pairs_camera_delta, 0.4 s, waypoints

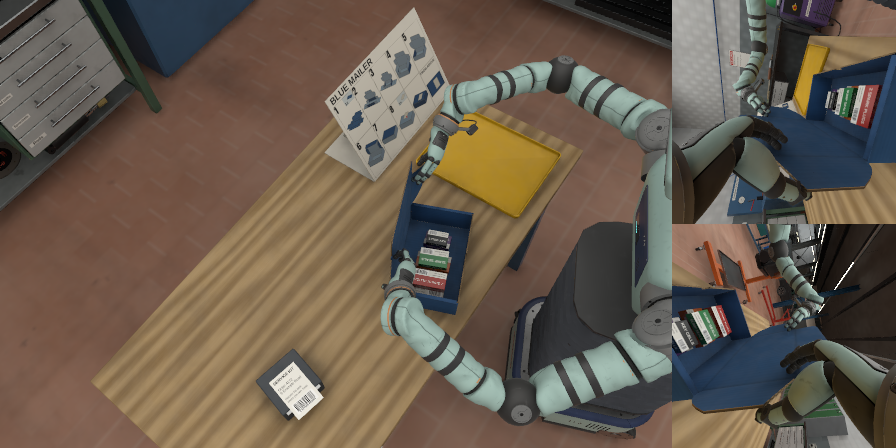R 209 -133 1430, -49 56 67, -20 68 -71, 60, tips 13 3 105, 18 76 105, 4 76 105. L 131 112 1307, -32 3 95, -47 86 -19, 60, tips 12 -3 104, 18 -76 105, 3 -76 105. Base. Camera 1423, -10 -48 -87

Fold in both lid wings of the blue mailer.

R: position x=+5 y=+1 z=-3 rotation rx=-3.6 ry=+4.0 rz=+4.7 grip=+1 thumb thumb_x=+0 thumb_y=-1 thumb_z=+0 index index_x=+0 index_y=+0 index_z=+0 middle middle_x=-1 middle_y=+0 middle_z=-1 | L: position x=+8 y=+0 z=-3 rotation rx=+3.9 ry=-0.4 rz=-10.4 grip=+1 thumb thumb_x=+1 thumb_y=+0 thumb_z=+0 index index_x=+0 index_y=+0 index_z=+0 middle middle_x=+0 middle_y=+0 middle_z=+0 | base forward=+0 left=+0 turn_left=+0.0
